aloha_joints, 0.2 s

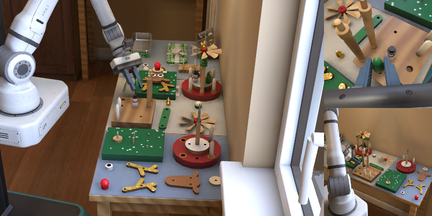R joints -57 31 126 -64 52 -29, 414 250 87, 55 -46 -70, -64 -77 0, 20. Torso joints 437. Camera 940 -1465 1052, -21 84 -51, 97 25 2
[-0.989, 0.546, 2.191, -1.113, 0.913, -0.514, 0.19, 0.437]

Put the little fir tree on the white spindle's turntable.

[-0.986, 0.415, 2.180, -1.026, 0.983, -0.668, 0.13, 0.437]
